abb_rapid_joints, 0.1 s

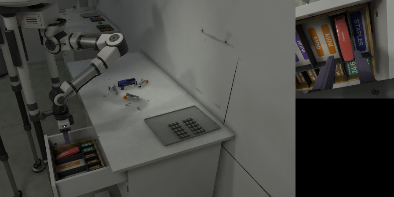R joints 12 97 115 126 99 65 13, 364 -351 131, 0 0 -100, -47 88 0, 34. Torso joints 607. Base. Camera 843 -1331 942, -8 86 -50, 100 9 0
MoveAbsJ [12.4,97.2,115.2,125.6,99.3,65.3,13.2], vmax, fine, tool0;
g_MoveTo 34.4;
Set_torso [607.3];
Set_base [0.0,0.0,0.0];

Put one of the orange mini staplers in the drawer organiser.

MoveAbsJ [5.7,101.9,109.1,128.5,92.0,66.3,17.2], vmax, fine, tool0;
g_MoveTo 45.4;
Set_base [-0.1,-0.1,0.0];
